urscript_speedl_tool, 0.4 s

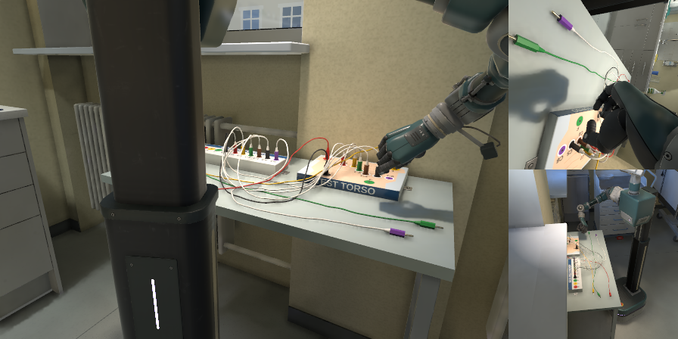R 334 251 741, -7 73 68, -92 22 -33, 10, tips 17 30 106, 17 65 108, 6 44 74, -10 41 65, -21 39 59. Base. Camera 338, 0 32 95, 100 -1 0

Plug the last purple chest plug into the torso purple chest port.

speedl(in_tool([0.118, 0.115, -0.081, -0.36, 1.11, -0.79]), a=5)
rq_move(229)
set_thumb([0.000, 0.000, 0.000])
set_index([0.000, 0.000, 0.000])
set_middle([0.000, 0.000, 0.000])
set_ring([0.000, 0.000, 0.000])
set_little([0.000, 0.000, 0.000])
set_base([0.000, 0.000, 0.000])
